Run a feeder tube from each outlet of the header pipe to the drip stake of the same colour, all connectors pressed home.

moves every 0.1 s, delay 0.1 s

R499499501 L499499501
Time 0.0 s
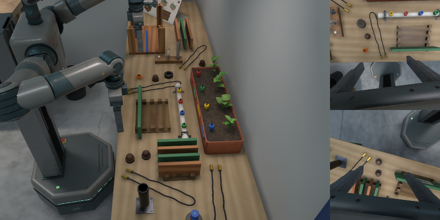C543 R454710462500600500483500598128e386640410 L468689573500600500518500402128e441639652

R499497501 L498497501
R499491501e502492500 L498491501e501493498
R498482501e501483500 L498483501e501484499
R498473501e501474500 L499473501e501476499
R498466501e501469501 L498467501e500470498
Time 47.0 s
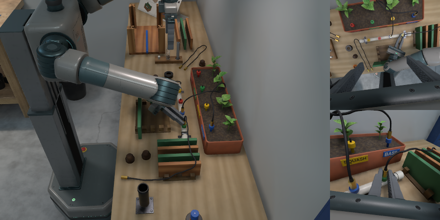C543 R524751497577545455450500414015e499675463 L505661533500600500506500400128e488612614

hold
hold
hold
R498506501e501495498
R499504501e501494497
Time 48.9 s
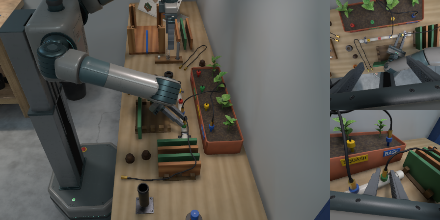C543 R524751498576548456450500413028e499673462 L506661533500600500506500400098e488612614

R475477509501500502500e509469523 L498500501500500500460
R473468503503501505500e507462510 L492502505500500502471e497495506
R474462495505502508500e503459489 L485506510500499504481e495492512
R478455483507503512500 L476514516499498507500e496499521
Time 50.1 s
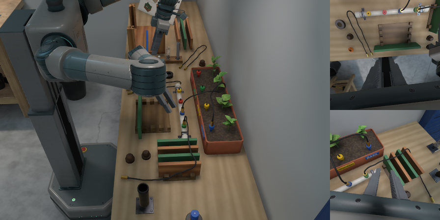C543 R508714480549581467445500416028e484630424 L485686547472596496513500401028e489628632

R482485441513503518500 L463559524497496517500
R481493437513503517500 L463559525497496517500
R480497435513503517500 L464559525497496517500e488556532
R479499434512503517500 L464559525497496517500
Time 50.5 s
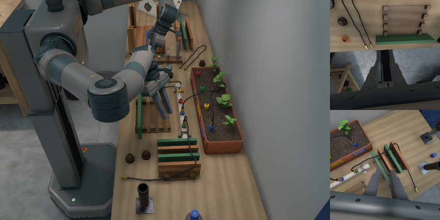C543 R502708459528594480442500419028e451633391 L472708555453588491519500402028e486650646

R479499434512503518500e429526460 L464558525497496516500
R479499434512503518500e438525470 L464557525496496516500
R480500434513503518500e445522477 L465557525496496515500
R480503435513503517500 L467558523496496514500
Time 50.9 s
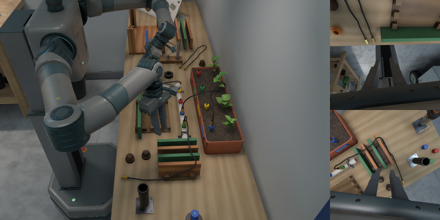C543 R495708438508599494439500421028e429641379 L461727563438577485523500403028e480668656

R480507437513502517500 L470557521497496513500
R482511442512502515500 L476553517498497511500
R484515449511502514500 L481548513498498508500
R487515460508502511500 L488539509
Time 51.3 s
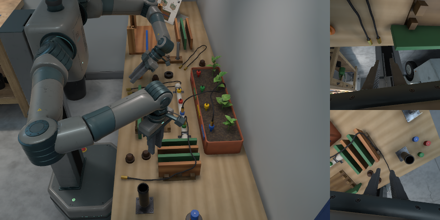C543 R490710420492599508437501422028e420646376 L453743568429568480527500404028e474679661

R490513471506501509500 L493530505499499502500
R493508483 L497518503e498508498
hold
hold
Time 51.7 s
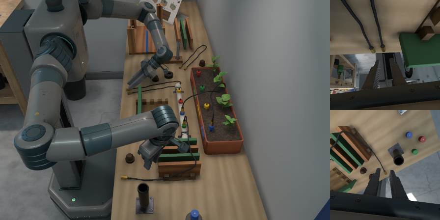C543 R487714408481597517436501423028e417648376 L450754570426564478528500404028e470687661

hold
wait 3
L499499501
L498498501
hold
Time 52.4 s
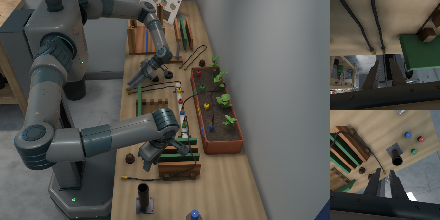C543 R487715407480597516436500423028e417649376 L450755571426564478528500404028e470686661

hold
hold
L499505501
L499510501
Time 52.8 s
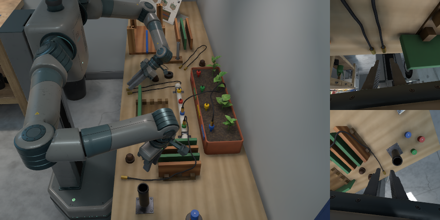C543 R487715407480597516436500423028e417648376 L450755571427564478528500404028e470686661

L499517500
L499520500
L499520500
L499518501
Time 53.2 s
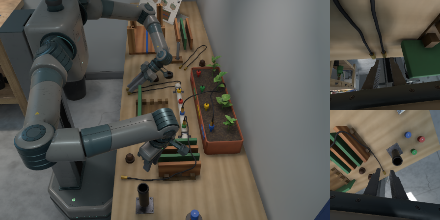C543 R487715407480597516436500423028e417648376 L450760570426564478528500404028e470689660

L499515501
L499511501
L499507501
hold
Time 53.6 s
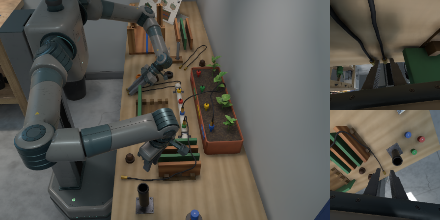C543 R487715408480597516436500423028e417648376 L450765570426564478528500404028e469692659

hold
L499500501500500500472
hold
hold
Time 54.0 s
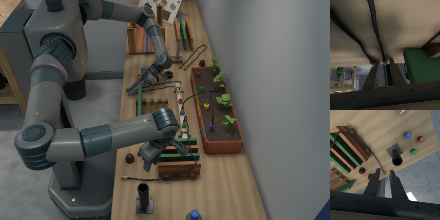C543 R487715407480597516436500423028e417648376 L450765570426564478528500404015e469692659

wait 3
L499493500
L499486501500500499500
L501475502501500497500
L503467505501501494500e505475508
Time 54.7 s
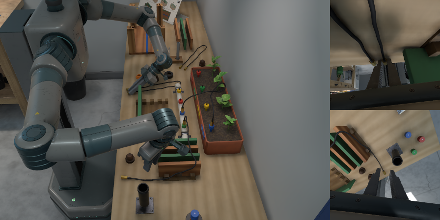C543 R487715407480597516436500423028e417649376 L450764570426564478528500404014e469692659

L506458508502502490500e507464511
L509452511504502486500
L513448513505503482500
L515446516505503480500
